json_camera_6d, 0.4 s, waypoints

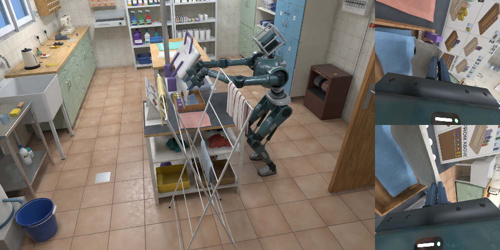R -22 -401 2467, -67 68 31, -73 -51 -45, 4. L 10 -304 2300, -67 68 30, -73 -51 -45, 6. Base. Camera 1134, -4 -85 -52
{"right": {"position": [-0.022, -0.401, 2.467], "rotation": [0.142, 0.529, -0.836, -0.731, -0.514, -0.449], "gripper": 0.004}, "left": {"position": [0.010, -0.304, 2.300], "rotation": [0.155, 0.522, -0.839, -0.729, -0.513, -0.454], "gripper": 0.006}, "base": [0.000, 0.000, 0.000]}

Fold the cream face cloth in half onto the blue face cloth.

{"right": {"position": [-0.023, -0.387, 2.475], "rotation": [0.141, 0.530, -0.836, -0.729, -0.516, -0.450], "gripper": 0.000}, "left": {"position": [0.007, -0.290, 2.308], "rotation": [0.154, 0.517, -0.842, -0.725, -0.519, -0.452], "gripper": 0.007}, "base": [0.000, 0.000, 0.000]}
